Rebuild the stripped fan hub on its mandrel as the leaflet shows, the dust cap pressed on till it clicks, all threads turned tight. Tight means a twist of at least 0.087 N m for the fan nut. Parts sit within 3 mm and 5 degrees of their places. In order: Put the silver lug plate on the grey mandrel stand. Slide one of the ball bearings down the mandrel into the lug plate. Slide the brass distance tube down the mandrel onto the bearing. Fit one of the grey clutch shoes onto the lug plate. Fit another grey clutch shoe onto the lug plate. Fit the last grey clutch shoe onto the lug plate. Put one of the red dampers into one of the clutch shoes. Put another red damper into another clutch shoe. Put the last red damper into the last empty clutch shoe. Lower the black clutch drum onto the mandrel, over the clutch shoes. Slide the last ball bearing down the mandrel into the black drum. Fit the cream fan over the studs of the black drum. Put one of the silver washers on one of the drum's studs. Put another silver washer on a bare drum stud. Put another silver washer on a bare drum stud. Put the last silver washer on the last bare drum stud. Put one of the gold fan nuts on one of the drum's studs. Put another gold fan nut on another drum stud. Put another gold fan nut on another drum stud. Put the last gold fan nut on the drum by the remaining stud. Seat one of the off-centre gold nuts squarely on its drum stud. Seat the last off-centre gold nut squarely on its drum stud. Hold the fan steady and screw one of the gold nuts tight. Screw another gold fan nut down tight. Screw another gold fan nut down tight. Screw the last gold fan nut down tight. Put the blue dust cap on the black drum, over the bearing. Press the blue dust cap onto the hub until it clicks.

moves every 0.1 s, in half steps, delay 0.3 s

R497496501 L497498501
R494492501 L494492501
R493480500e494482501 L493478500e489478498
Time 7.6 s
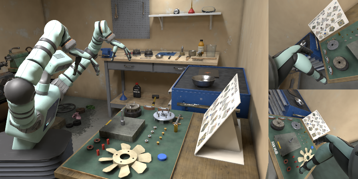C520 R447563480499600500600501500080t513490603i518589604m503590605e403561423 L480565563500600500400500500081t513510603i518411604m503410605e426563616

R490466501499500497500e487466499 L490462501499500497500e479458499
R487454502e484452500 L487450502e478448498
R490448501e485448502 L490448501e481448493
R497444501e487446506 L496444500e484446488
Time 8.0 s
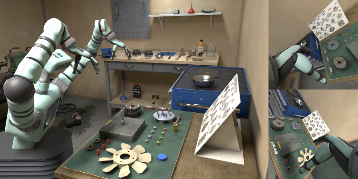C520 R447560480499600500600501500080t513490603i518589604m503590605e402560423 L480562562500600500400500500081t513510603i518411604m503410605e425561616

R502452501e489452503 L502454501e487452490
R503458499e488454500 L503460502e490458494
R500460500e488456500 L500460500e491458495
R497456501e489454503 L497456501501500498500e490456494
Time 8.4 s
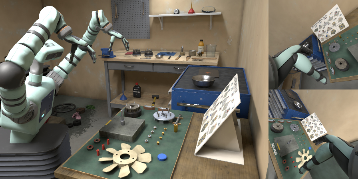C520 R445548480500600500600500500080t513490603i518589604m503590605e397548424 L478550562501600500400501500081t513510603i518411604m503410605e419548615

R496454502e489454503 L496456502e491458492
R499458502e491456504 L497460501e493460493
R502462501e492458502 L500462500e494462491
R502462501e492458502 L502462501e494462491
